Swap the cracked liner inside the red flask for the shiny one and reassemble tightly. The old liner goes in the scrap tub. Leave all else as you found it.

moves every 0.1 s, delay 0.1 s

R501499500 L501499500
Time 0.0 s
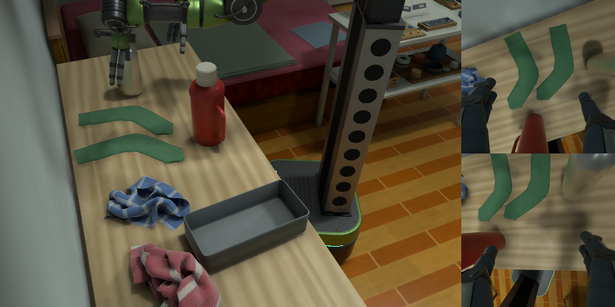C542 R452679600479595475463516592126t500425646i512574647m488574647e544625639 L415670541483599501506500600126t500575645i512426647m488426647e510610528

R503500502504497502500 L503499502499505502500
R506502505509492505500 L506499506497513505500
R510506509517484510500 L510498511495524509500
R514509513525478514500 L512497516492534512500
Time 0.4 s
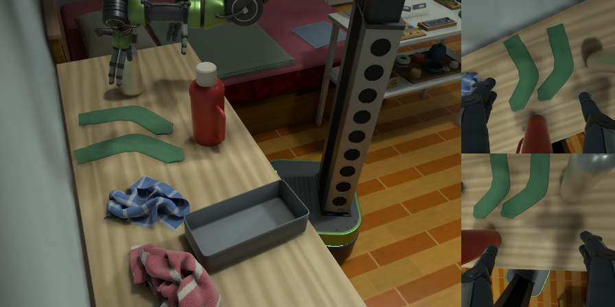C542 R453679601477595480458509590126t500425646i512574647m488574647e544626638 L415670542480598501515502599126t500575645i512426647m488426647e510610529

R516512514530473517500 L514497520491541515500
R517513515532470518500 L515496522490544516500
R518516516532468518500 L515496523490545517500
R518517516532467518500 L515494525490546518500
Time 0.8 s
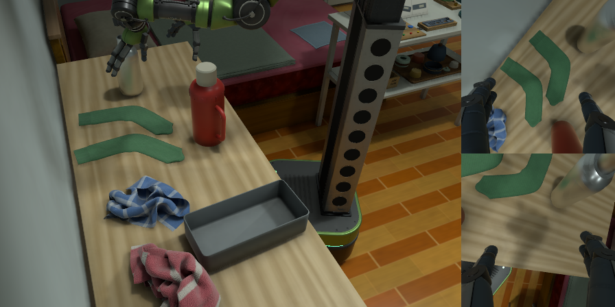C542 R458684607461592503433469568126t500425646i512574647m488574647e551628636 L420669549463593504558519579126t500575645i512426647m488426647e516614532

R518518516531466517500 L514494526490546519500
R517519517531465516500 L514493527490546519500
R517519518530464515500 L514493528489545519500
R517519519531464515500 L514492528489545520500
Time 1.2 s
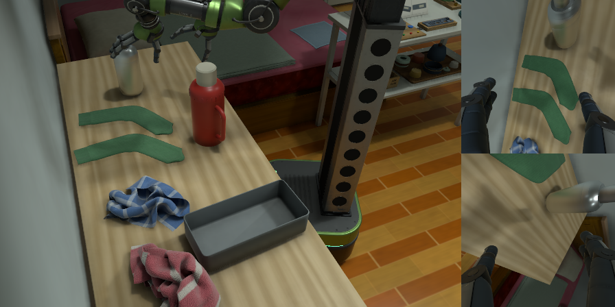C542 R463690613439578515425437519126t500425646i512574647m488574647e564630637 L424667558449584518583543534126t500575645i512426647m488426647e523619535

R517517520531464514500 L514492528489544520500
R516516520531464513500 L513491528488544521500
R516515521532464511500 L513490528488544521500
R516514522533465510500 L513491528488544522500
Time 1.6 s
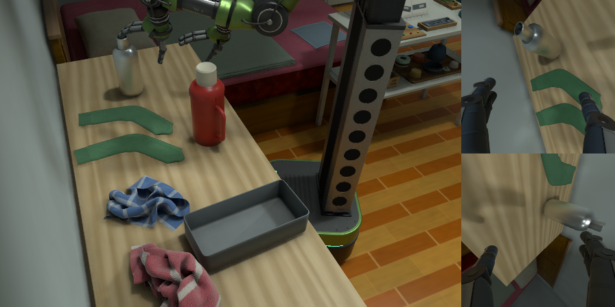C542 R468696620422561509440429462126t500425646i512574647m488574647e577632642 L428664569444574537574565483126t500575645i512426647m488426647e530623538

R516513522533465510500 L514491528488544521500
R516511521533465510500 L514491528487544521500
R516511521534466509500 L515492527487544521500
R517510520535466508500 L516492527488544521500
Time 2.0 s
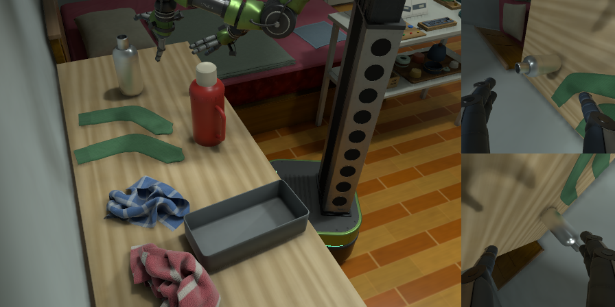C542 R473700627414551495475449417126t500425646i512574647m488574647e588631647 L433660579451567555534573442126t500575645i512426647m488426647e537625539

R517511520534468507500 L517493526488544521500
R518511518532469506500 L517494526488544521500
R516511514526475505500 L518495525488544522500
R512509510519482503500 L519496526489544522500
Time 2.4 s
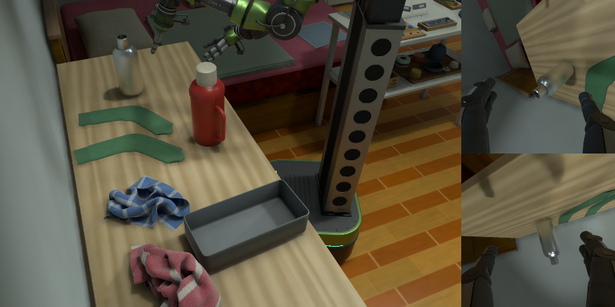C542 R479704633415549481514487402126t500425646i512574647m488574647e598629649 L439658589467566568479565427126t500575645i512426647m488426647e541627540

R507506506511489502500 L518495526490544522500
R503502503505495501500 L518496526491544523500
L517496526492543524500
L517495526493543526500
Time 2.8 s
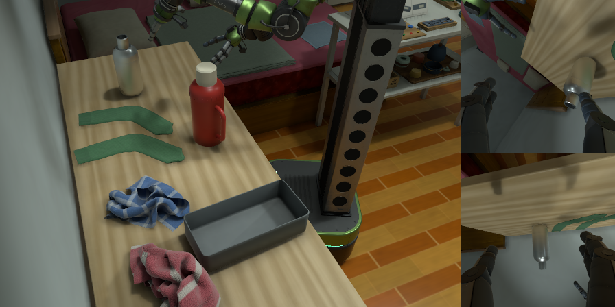C542 R481707635417550476527500404126t500425646i512574647m488574647e601628648 L445657598487568572428544446126t500575645i512426647m488426647e545628540

L515492526495541527500
L513491526498538527500
L510491522500531524500
L507492517501522519500
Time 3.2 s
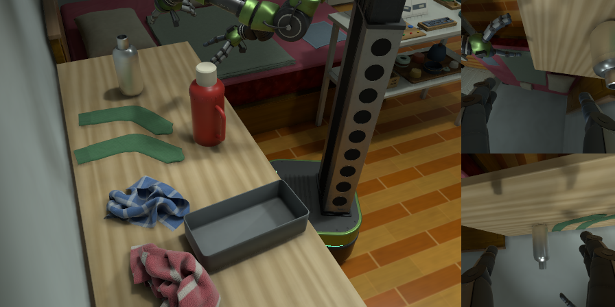C542 R481707635417550476527500404126t500425646i512574647m488574647e601628648 L450655608501570571402514487126t500575645i512426647m488426647e547628540

L504494510502513512500
L502497505
L501499501501502502500
L501499500
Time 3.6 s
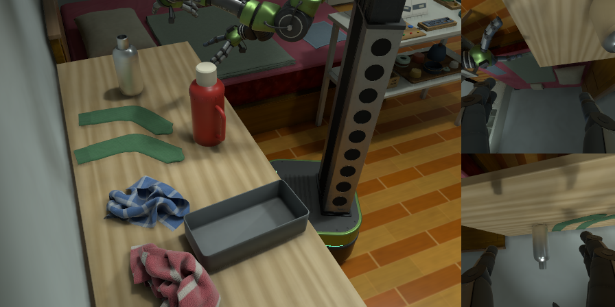C542 R481706635417550477527500404126t500425646i512574647m488574647e601628648 L452653611502569572400500503126t500575645i512426647m488426647e548628540

hold
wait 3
R502499499 L503499499
hold
hold
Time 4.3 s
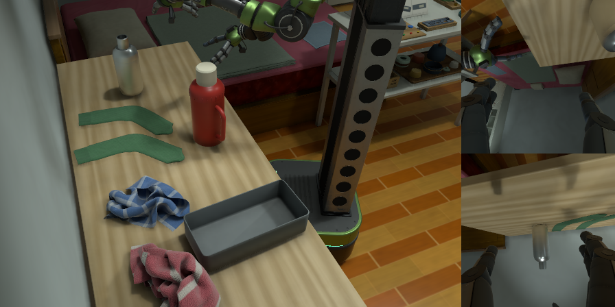C542 R481706635417550477527500404126t500425646i512574647m488574647e601628648 L452653611502569572400500503126t500575645i512426647m488426647e548629540

R501499500
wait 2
B500500501
B499499506
B496497516
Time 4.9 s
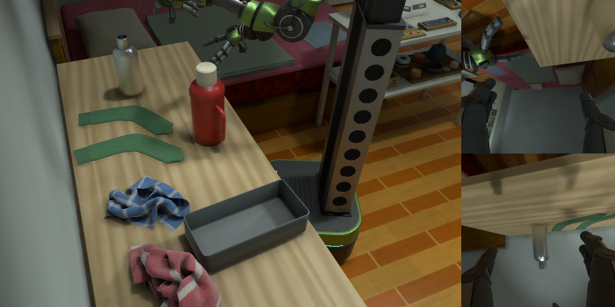C542 R481706635417550476527500404126t500425646i512574647m488574647e601628648 L452653611502569572400500503126t500575645i512426647m488426647e548629540

B494495528
B492493540
B490491549
B488489558
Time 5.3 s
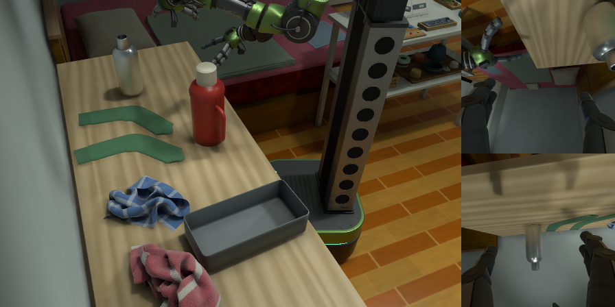C542 R480706628419550470534500406126t500425646i512574647m488574647e599628650 L453653602496569572400500495126t500575645i512426647m488426647e554629538

B486488565
B485487572
B485486576
B485485579
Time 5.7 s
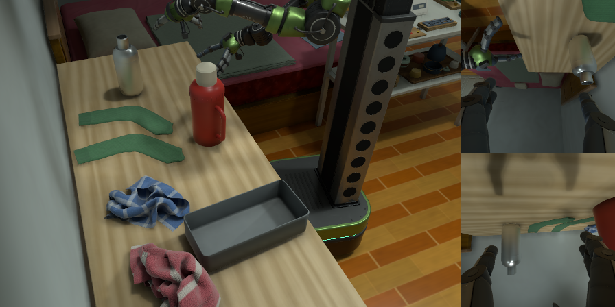C542 R480706611426550455551500414126t500425646i512574647m488574647e592628655 L458653580483569570403500476126t500575645i512426647m488426647e570629537

B484485580
B484485580
B484485578
B485486574
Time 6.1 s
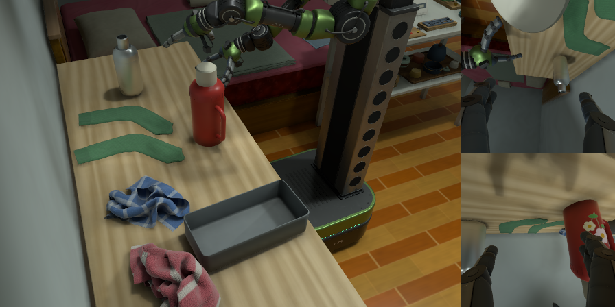C542 R484706590438550439570500429126t500425646i512574647m488574647e583628659 L470653555467569564411500454126t500575645i512426647m488426647e588629539

B486487569
B487488562
B489490554
B491492544
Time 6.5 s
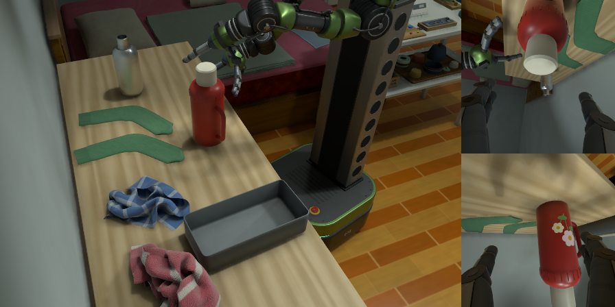C542 R492706573452550428583500445126t500425646i512574647m488574647e574628660 L485653536454569556422500437126t500575645i512426647m488426647e604629544

B493494534
B495496524
B498498513
hold
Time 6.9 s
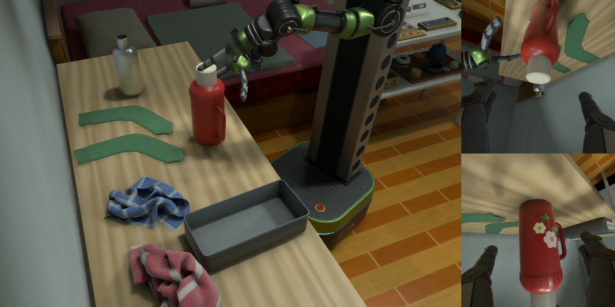C542 R497706565460550423589500454126t500425646i512574647m488574647e569628660 L494653527449569551430500429126t500575645i512426647m488426647e612629548

hold
hold
hold
hold
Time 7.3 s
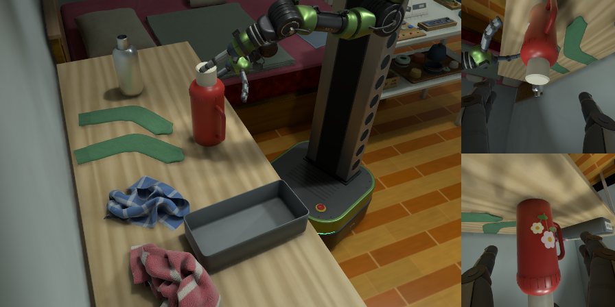C542 R497706564461550423589500455126t500425646i512574647m488574647e569628660 L495653526448569550430500428126t500575645i512426647m488426647e612629549

R500499500 L501501501
R495500494 L501510501
R489500489 L500523500
R486500486 L501537501
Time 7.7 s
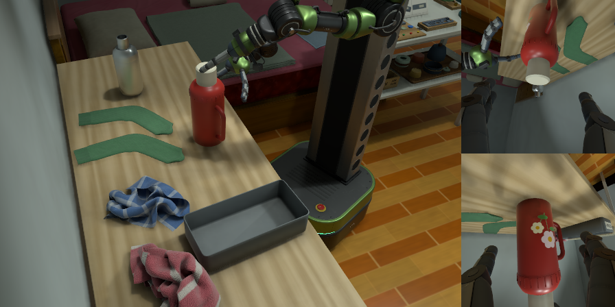C542 R497706564461550423589500455126t500425646i512574647m488574647e569628660 L495654526448569550430500428126t500575645i512426647m488426647e612629549

R486500488 L500544501
L501540501
L501530501
R500499500 L502516501
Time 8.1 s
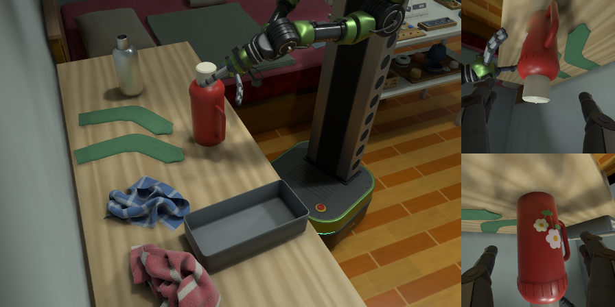C542 R492707559461550423589500455126t500425646i512574647m488574647e567630655 L494667526449569551430500429126t500575645i512426647m488426647e613629549

hold
L501501501
hold
hold
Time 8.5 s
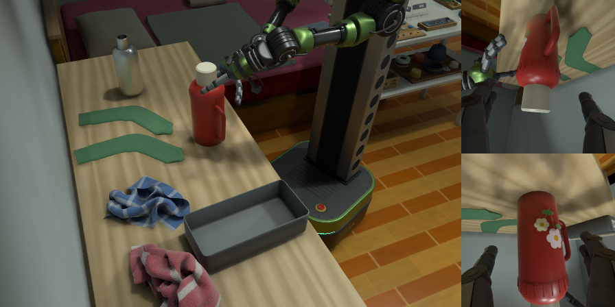C542 R491706559461550423589500455126t500425646i512574647m488574647e567630655 L495672526448569550430500428126t500575645i512426647m488426647e613629549

hold
hold
R495507489t500505500i500495500m500495500 L493510508t500495500i500505500m500505500
R489515477 L485521515
R483522465t500505500i500496500m500496500 L477531522t500495500i500505500m500505500
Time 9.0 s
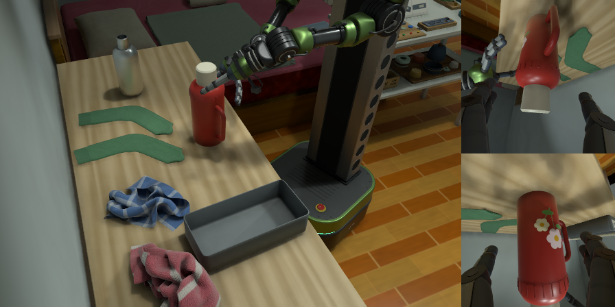C542 R491707558461550423589500455126t500426646i512572647m488572647e566630654 L494673527448569550430500428126t500574646i512427647m488427647e613629549

R481524462t500504500i500496500m500496500 L475533523t500496500i500504500m500504500
R483521466t500504500i500496500m500496500 L478530522t500495500i500505500m500505500
R487517473t500504500i500496500m500496500 L483524519t500496500i500504500m500504500
R493511483t500504500i500496500m500496500 L489515513t500496500i500504500m500504500
